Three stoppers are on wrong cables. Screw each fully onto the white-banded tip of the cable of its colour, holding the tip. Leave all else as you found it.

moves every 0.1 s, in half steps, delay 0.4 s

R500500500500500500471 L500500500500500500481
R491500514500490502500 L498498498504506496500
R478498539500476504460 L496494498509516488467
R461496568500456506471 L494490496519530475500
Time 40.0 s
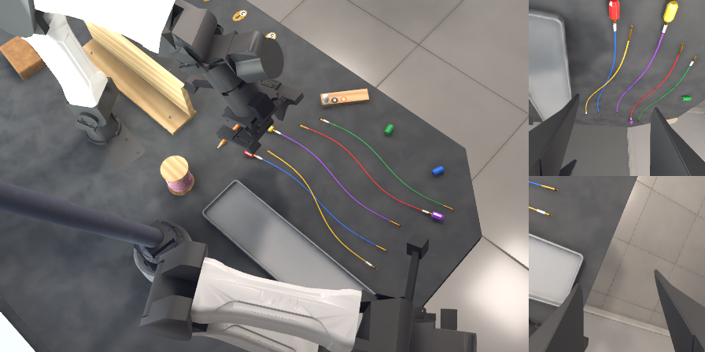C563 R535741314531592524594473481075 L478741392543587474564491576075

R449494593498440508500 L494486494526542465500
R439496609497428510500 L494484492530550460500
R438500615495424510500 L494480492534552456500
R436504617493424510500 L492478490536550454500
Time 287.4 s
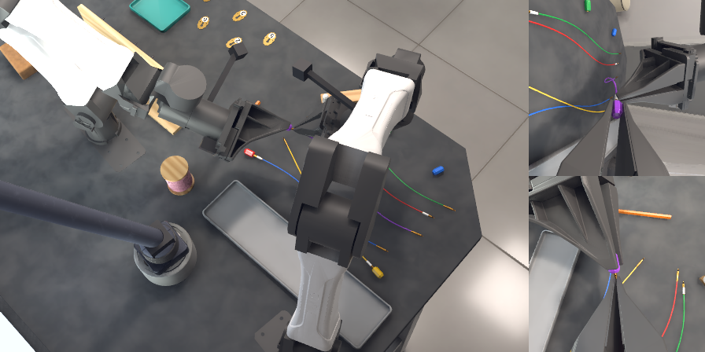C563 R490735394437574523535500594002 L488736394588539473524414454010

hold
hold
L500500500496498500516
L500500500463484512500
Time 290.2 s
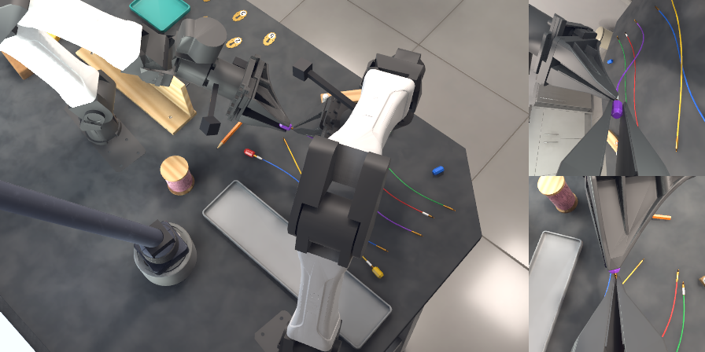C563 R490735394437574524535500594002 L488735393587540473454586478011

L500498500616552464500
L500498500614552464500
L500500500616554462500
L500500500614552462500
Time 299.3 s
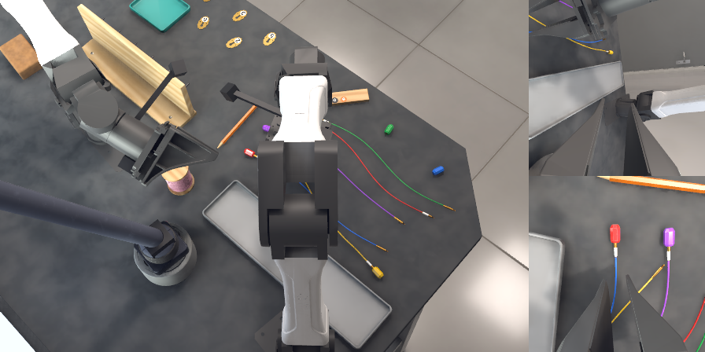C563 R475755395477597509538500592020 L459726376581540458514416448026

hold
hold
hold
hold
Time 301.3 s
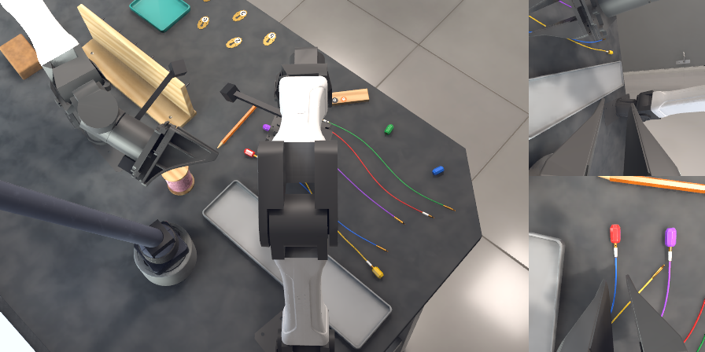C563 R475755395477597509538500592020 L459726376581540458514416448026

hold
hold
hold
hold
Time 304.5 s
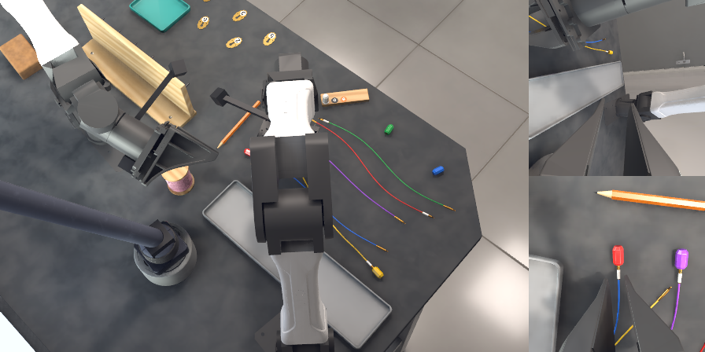C563 R470760397477597509539500592017 L459726376581540458514416448026

R500502502
R500504504
R502514502
R502522502
R500520500
hold
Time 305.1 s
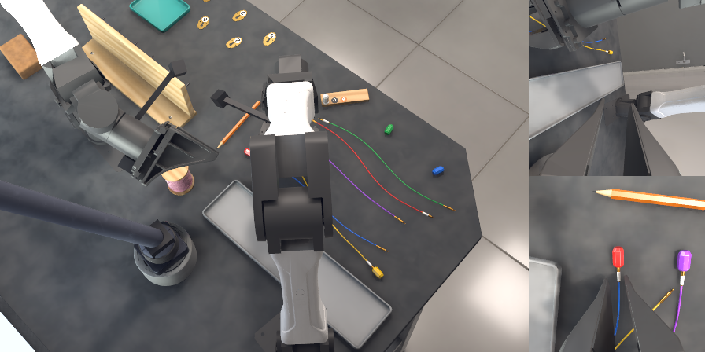C563 R470761397477597509539501592017 L459726376581540458514416448026

hold
hold
R500508502
R500510502
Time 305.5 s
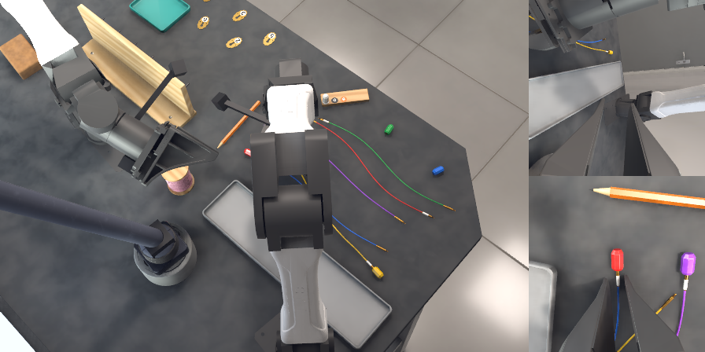C563 R470764397477597509539500592017 L459726376581540458514416448026

hold
R500510502
hold
hold
R502508502500500498483
R502506502
R500506502
R500506498
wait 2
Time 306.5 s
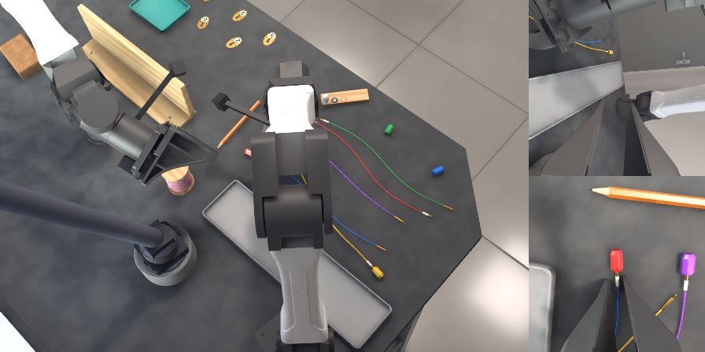C563 R470764397477597510539500592002 L459726376581540458514416448026

R500490496
R500474496498500500500
R505452490500502504500
R511438481504504510500
R514430469507504516500
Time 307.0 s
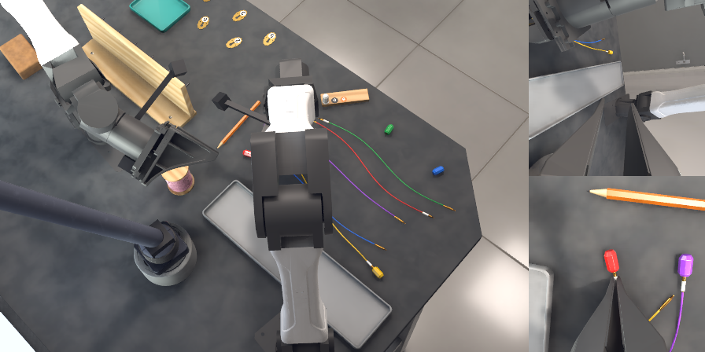C563 R470764397477597510539500592002 L459726376581540458514416448026

R520430459507506522500
R524432453509506526500
R525432449511508527500 L502502504
R526432451513508527500 L512504509
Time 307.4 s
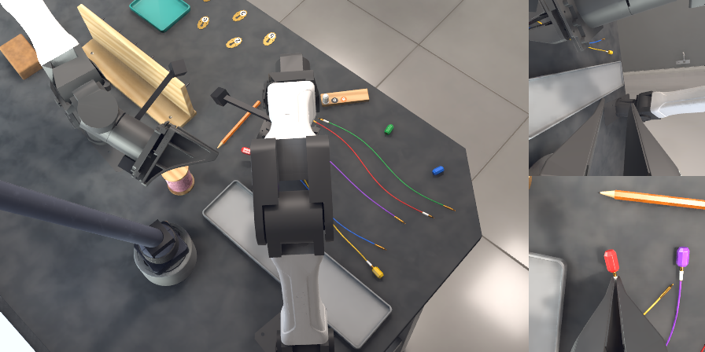C563 R471755395474596511541500591002 L459726376581540458514416448026

R524432453515510527500 L525508515
R520442459513510523500 L541510522
R514454467511508517500 L553510527
R507472482506504510500 L553508527
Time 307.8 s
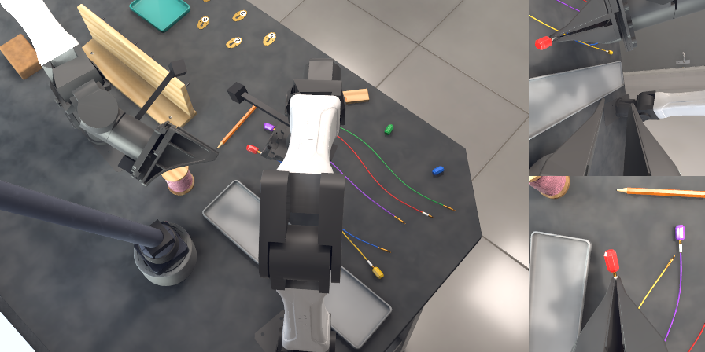C563 R476742387460590519545501589002 L460726376581540458515416448026

L543506522
L527504513
hold
hold
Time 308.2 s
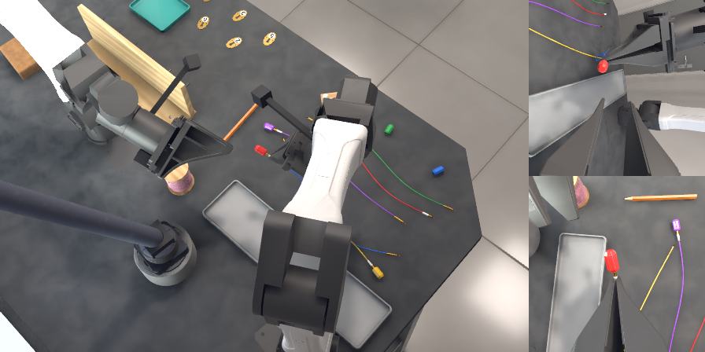C563 R480733380451582529550500586002 L468728381581541459515416448026

hold
hold
hold
hold
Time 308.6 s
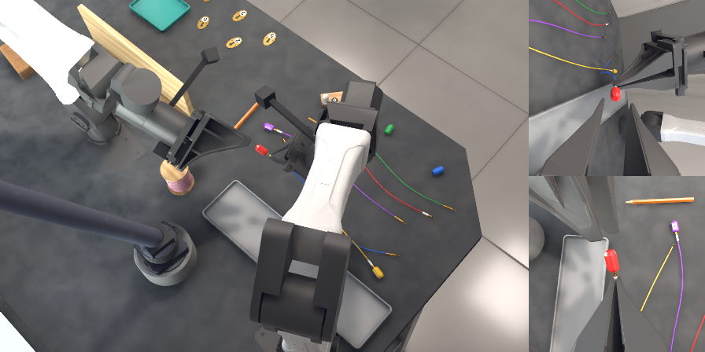C563 R480732380450582529551500586002 L472729383581541459516416448026

hold
hold
hold
R502494498 L508496498498502496506
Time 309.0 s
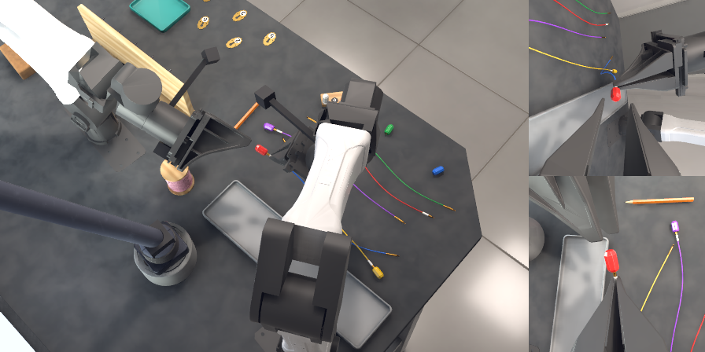C563 R480732380450582529551500586002 L472729383581541459516416448026

R504490500 L518494497496502492508
R504486502 L524496495
R504488504 L528498493498500492500
L526502491
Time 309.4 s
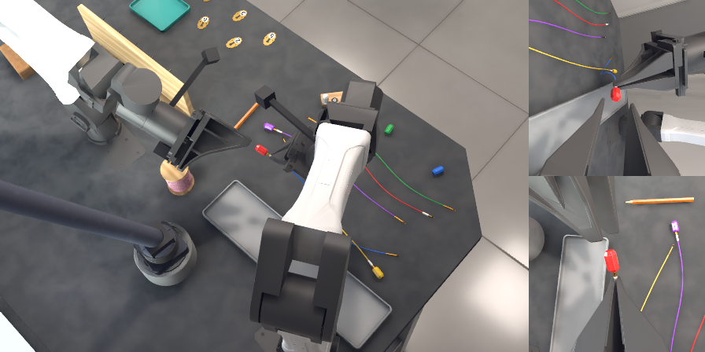C563 R480732380450582529551500586002 L472729383581541459515416448026

L522504491
L514504493
L508498496
hold
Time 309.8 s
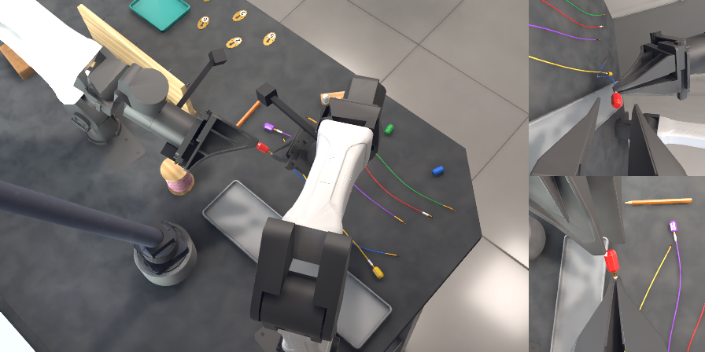C563 R481730380450582529551500586002 L477728382583537458512414450034

hold
L502496498500502498475
hold
hold
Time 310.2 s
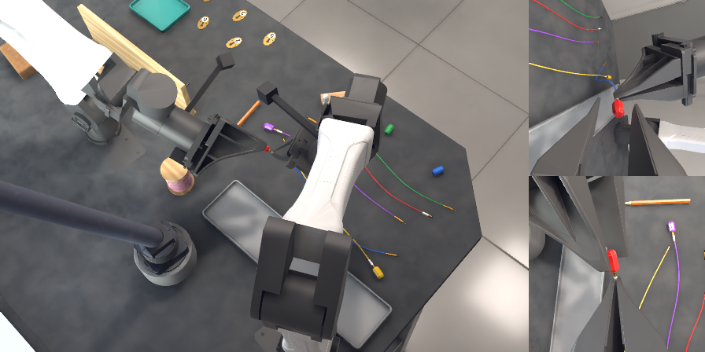C563 R481730380450582529551500586002 L479729381583536458512414450034

L500496498500500500496
L500496498494498502500
L500498500463484518500
L500500500428468536500
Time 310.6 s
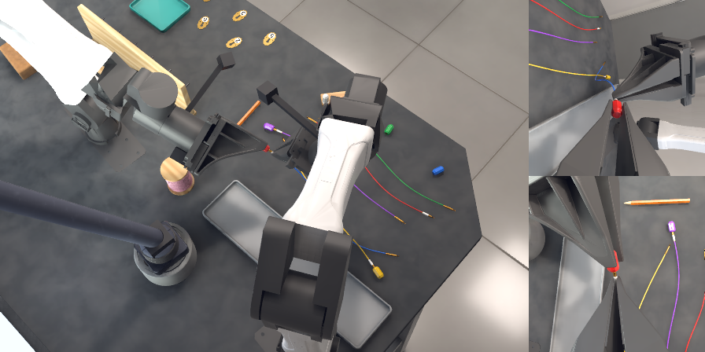C563 R482730380450582529551500586002 L479729381583536458512414450011

L500500500404458549500
L500500498397454553500
L500500496396454551500
L500500496396454551500
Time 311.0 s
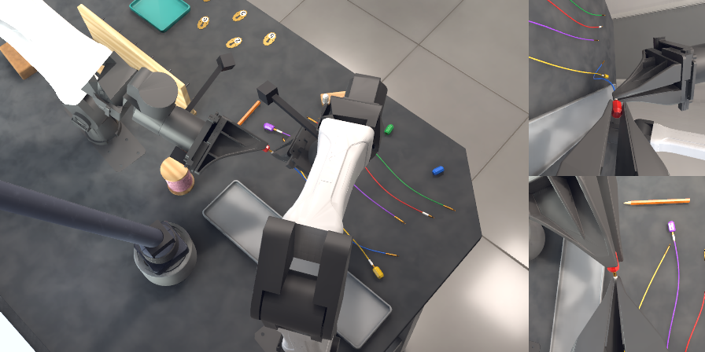C563 R482730380450582529551500586002 L479729381583536457530407478011

L502498494396454551500
L502498494394454551500
L502496496396454551500
L502494496396454551500
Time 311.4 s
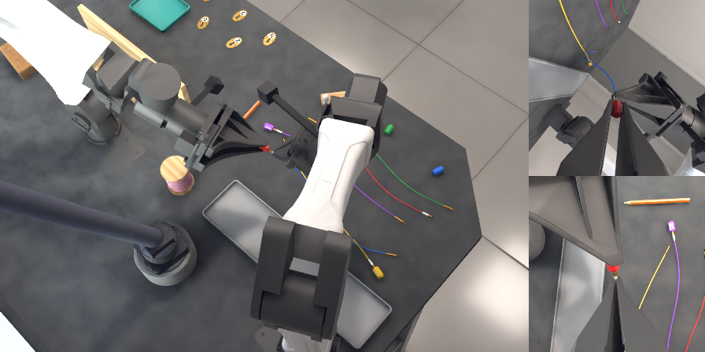C563 R482730380451582529551500586002 L479730381583537458555432548011

L502494498396454549500
L502494498396454549505
L502492500398454549500
L502492500396454549500
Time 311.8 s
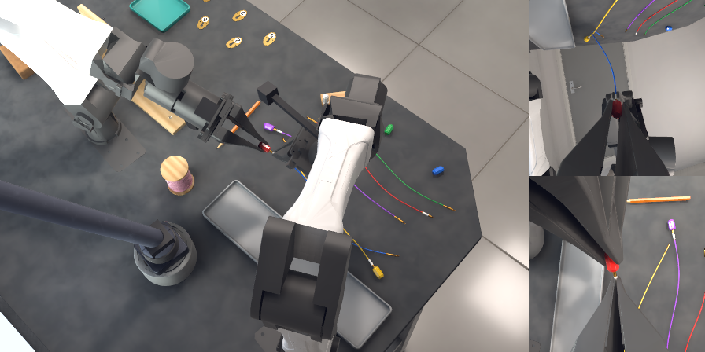C563 R482730380451582529551500586002 L479730380583538458548490587011

L504494500396454549500
L504494500396454549500
L504494502398454549500
L504494502398454549500
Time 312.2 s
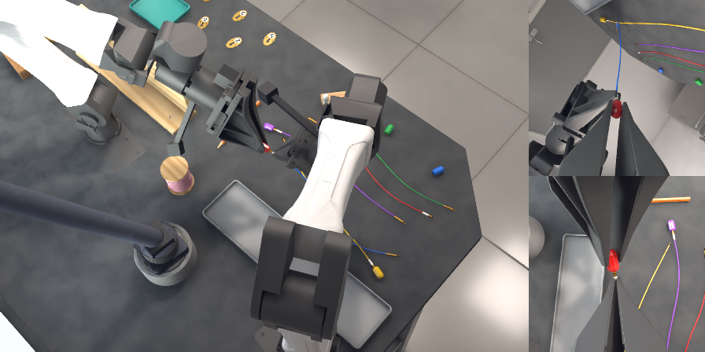C563 R482730380451582529551500586002 L478730380583538458513559580011

L504496502398454547500
L502496502402456545500
L502496502433470531500
L502496502469486514500
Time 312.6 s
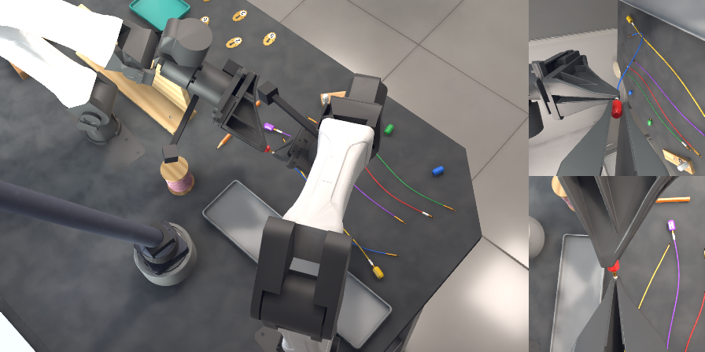C563 R482730380451582529551500586002 L479729380583538458465592515011

L502498502
hold
L502498500500500498510
L502498500500500498509
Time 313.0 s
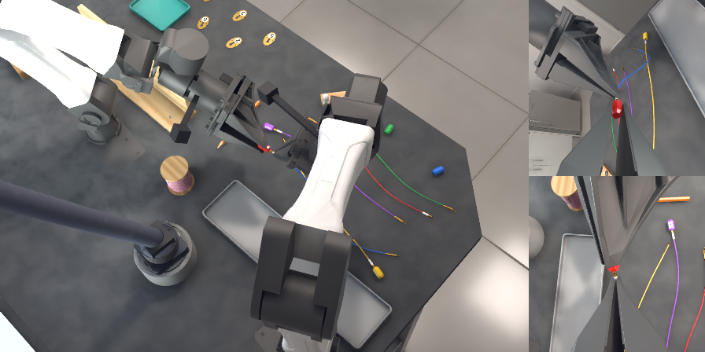C563 R482730380451582529551500586002 L479729380583537458449582474011

hold
hold
L500498502506502496516
L500498500541518478500
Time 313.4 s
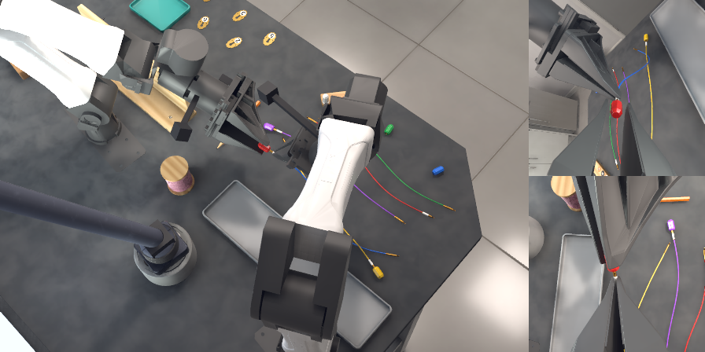C563 R482730380451582529551500586002 L479729380583537458450582474020

L500498498580536458500
L500500498605548447500
L500504500611550444500
L500506502613550444500
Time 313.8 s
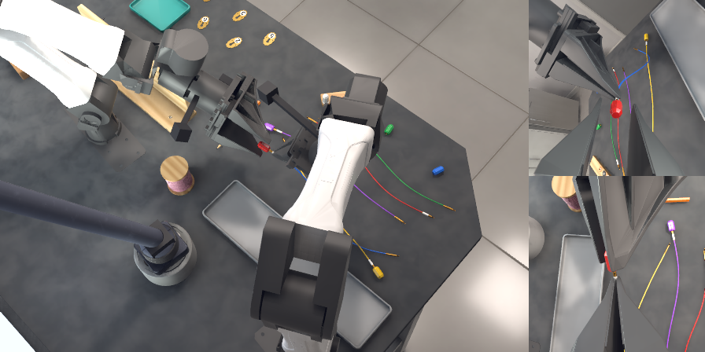C563 R482730380451582529551500586002 L479729380583536458456589490036

L500506502613550442500
L500504502613548442500
L500504502613548442500
L500502502613548442500
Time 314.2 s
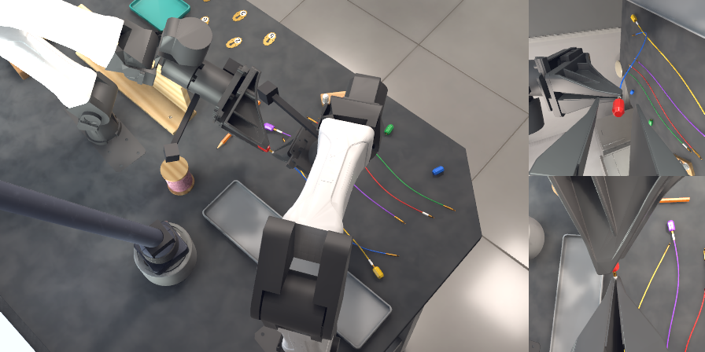C563 R482730380451582529551500586002 L479729380583536457492583555036

L500502502613550442500
L500500502613548442500
L500502502615548442500
L500502502615548442500
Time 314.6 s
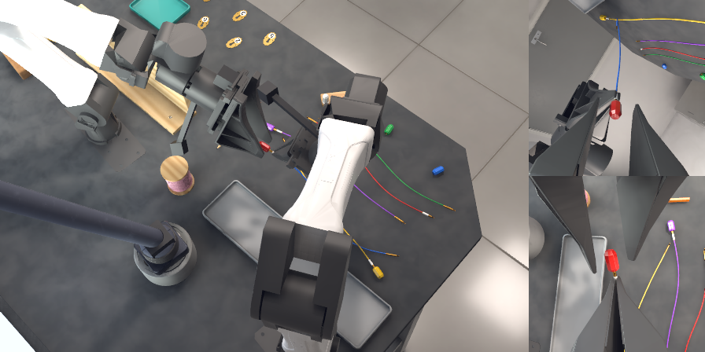C563 R482730380451582529551500586002 L479730380583536457542510590036

L502498502613550442500
L502496502613550440500
L502494500611548440500
L502496500613548440500
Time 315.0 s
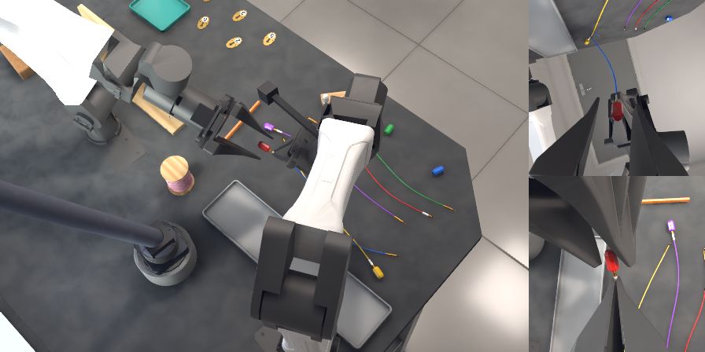C563 R482730380451582529551500586002 L479731381583537457556434551036

L502494500607546443473
L502496500572532462500
hold
L500500500508504496496
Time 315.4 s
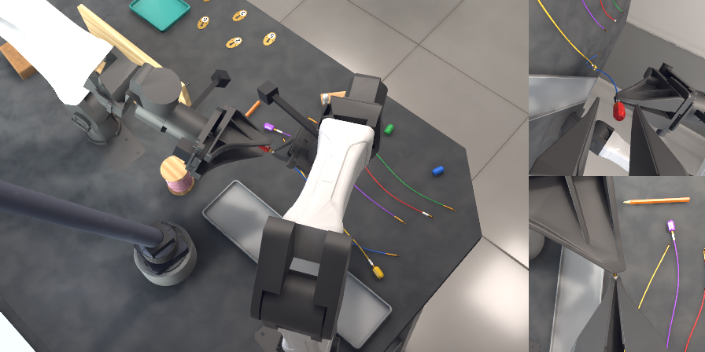C563 R482730380451582529551500586002 L479730381583537457533407484036

L500500500494498500500
L500500500459482518500
L500500500420466540500
L500502502395454553500
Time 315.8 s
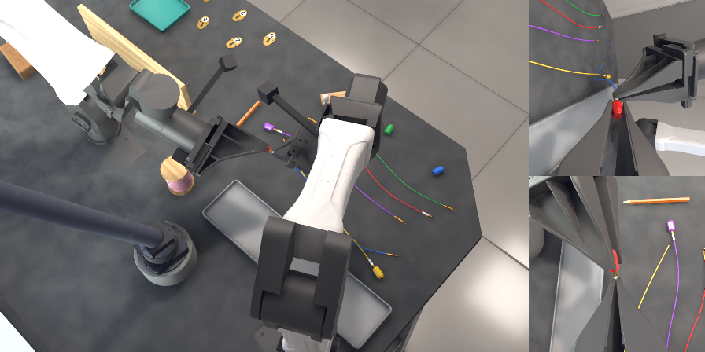C563 R482730380451582529551500586002 L479730381583537457514413452011

L498500500389450558500
L498500498387450560500
L498500498385450560500
L498500498385450560500
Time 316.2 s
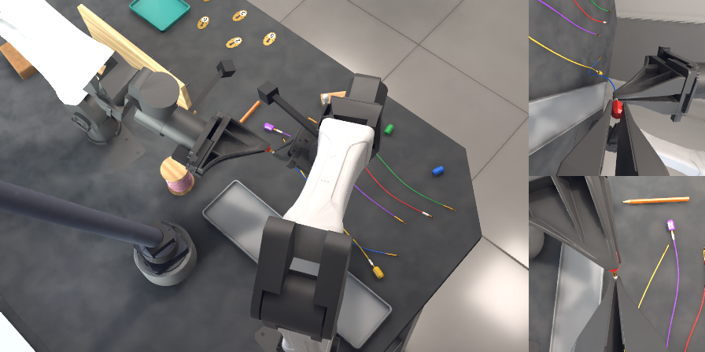C563 R482730380451582529551500586002 L479730381583536457537407494011

L498500498387450558500
L498500500387450560500
L500500500387450560500
L500500500387452560500
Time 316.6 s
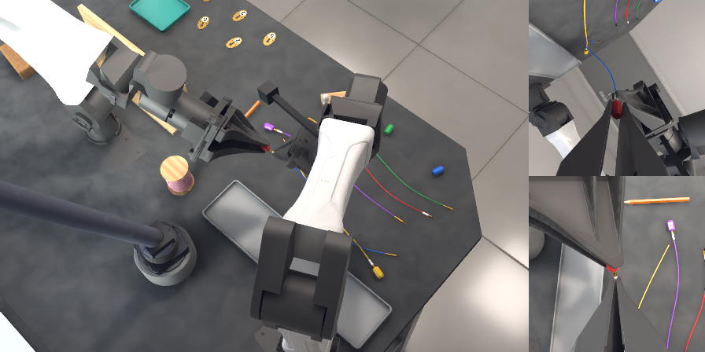C563 R482730380451582529551500586002 L479730380583536457556450566011

L500500502389452558500
L500498502387450558505
L500498502387450560500
L500500500387452558500
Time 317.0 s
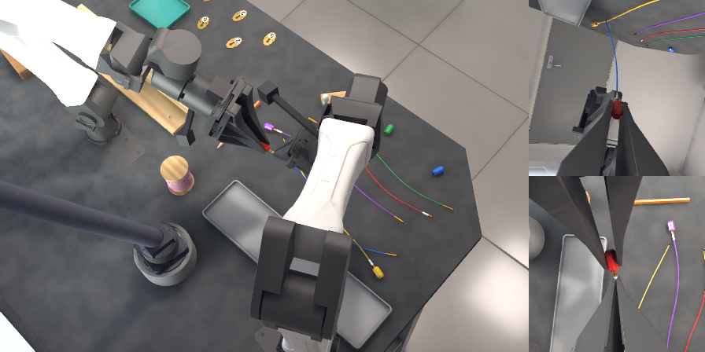C563 R482730380451582529551500586002 L479730380583536457533530589011

L500500500387452558500
L500498502389452558500
L500498502395456553500
L500498500428470536500
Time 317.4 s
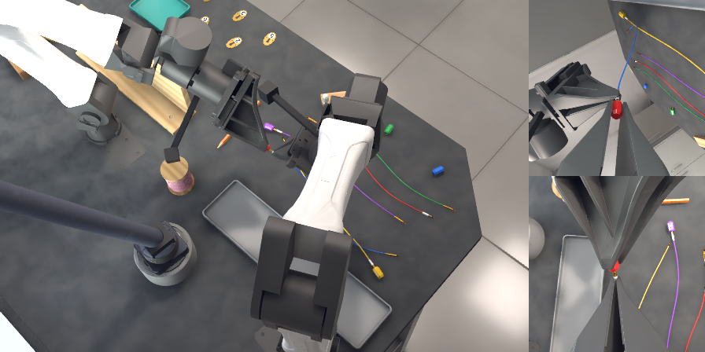C563 R482730380450582530551500586002 L479729380583536457485588546011

hold
L500500500490496504500
hold
hold
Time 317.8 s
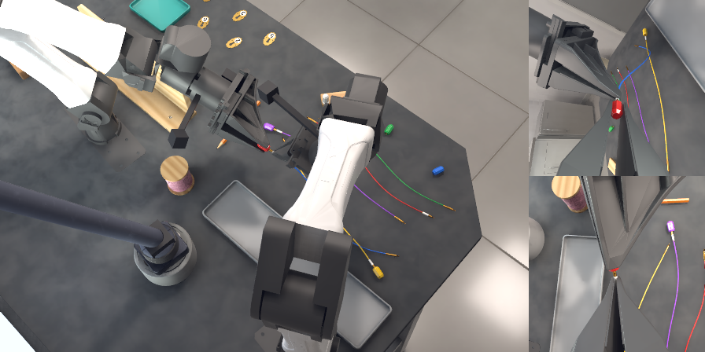C563 R482730380450582530551500586002 L479729381583536457452585478011

L500500500500500498510
L500500500500500498509
hold
L500498500500500500500
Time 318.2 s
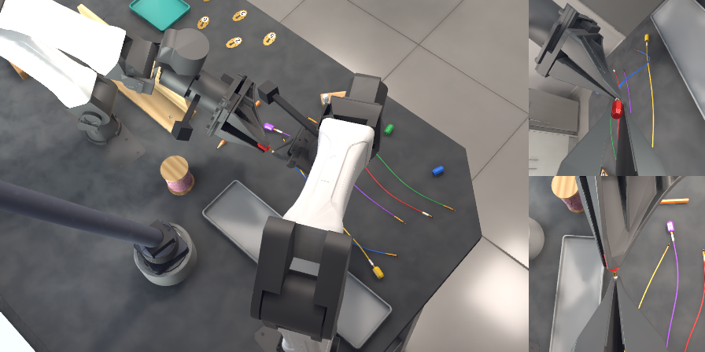C563 R482730380450582530551500586002 L479729381583536457450583474011

L500498500508502496516
L500498500541518480500
L500498500580534460500
L500500498603546447500
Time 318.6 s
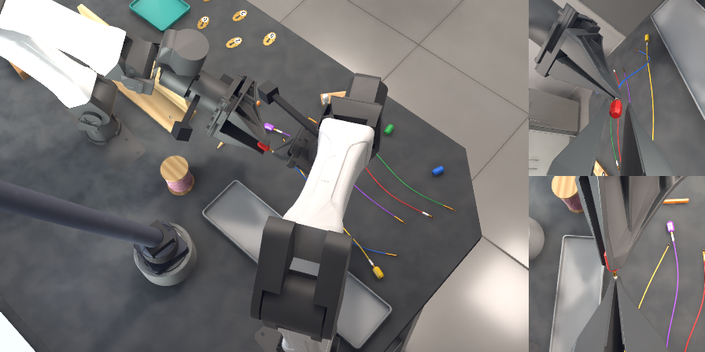C563 R482730380450582530551500586002 L479729380583536457450583474022

L500504500613550444500
L500504500613550444500
L500504500613550444500
L500502502613550442500
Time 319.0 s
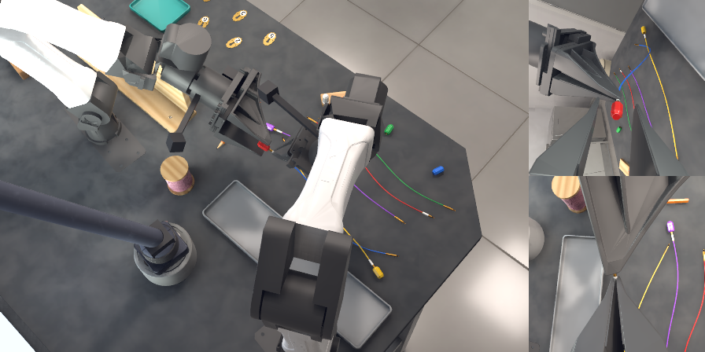C563 R482730380450582530551500586002 L479729380583536457469593518036

L500502502613550442500
L500502502613550442500
L500502502611548442500
L500500502613550442500
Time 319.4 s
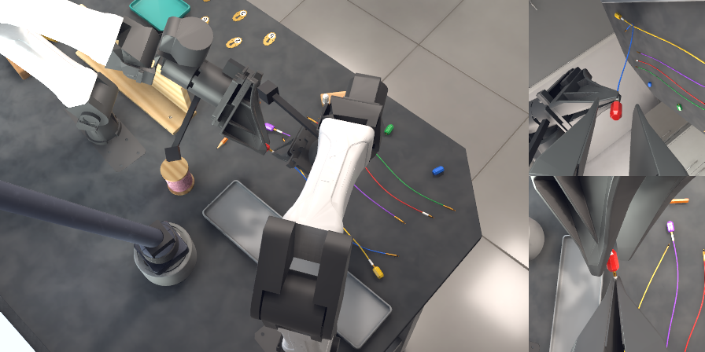C563 R482730380450582530551500586002 L479730380582537457516558580036

L500502504613548442500
L500500504613550442500
L500500502611550442500
L502496500613550440500
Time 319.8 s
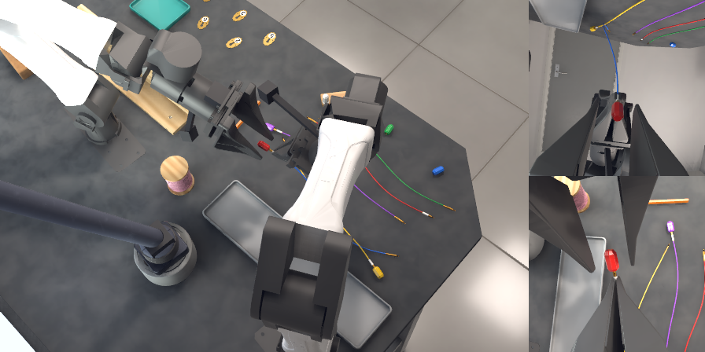C563 R482730380450582530551500586002 L479730380582537457552480583036

L502496502611550440500
L502494502611550440500
L500496500605548443473
L500496500570532460500
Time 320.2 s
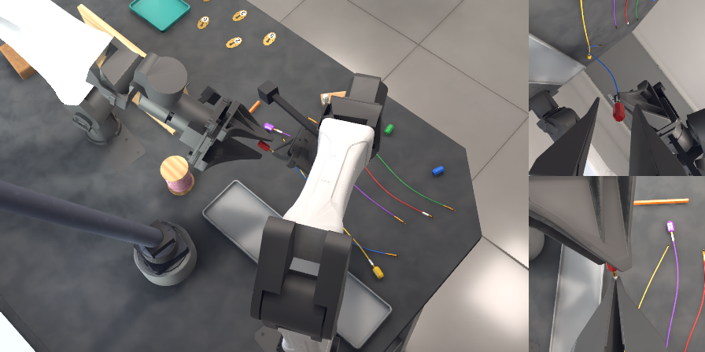C563 R482730380450582530551500586002 L479731381582538457551417524036

hold
L500500502508504496500
L500500502496498502497
L500500500461482520500
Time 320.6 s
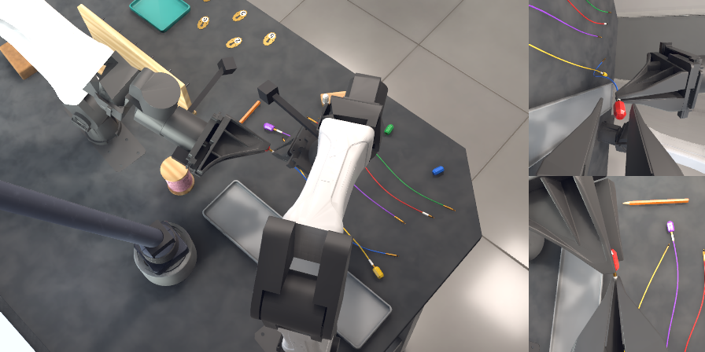C563 R482730380450582530551500586002 L479730381582537457516412456011

L500500500422464542500
L500500502397452555500
L498500502389448558500
L498500500387448558500
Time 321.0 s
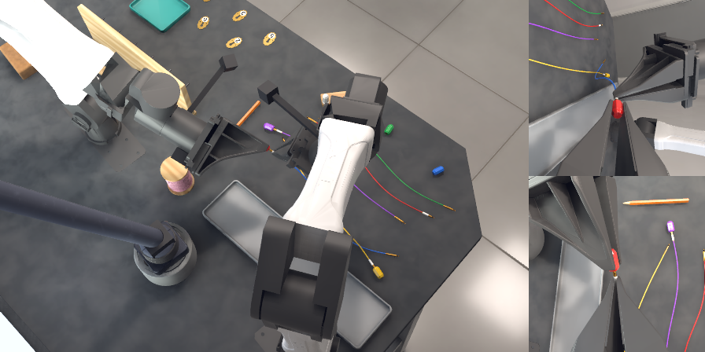C563 R482730380451582530551500586002 L479730381582537456519410460010

L500502500387448560500
L500502500387448560500
L498502500389450560500
L498502500389450560500
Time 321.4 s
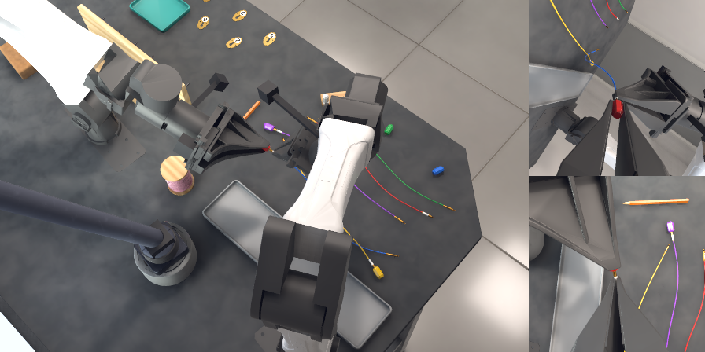C563 R482730380450582530551500586002 L479730381582536457552422534010

L498502500387450562500
L498502500389450562500
L496500502389450560500
L498500502389450560500
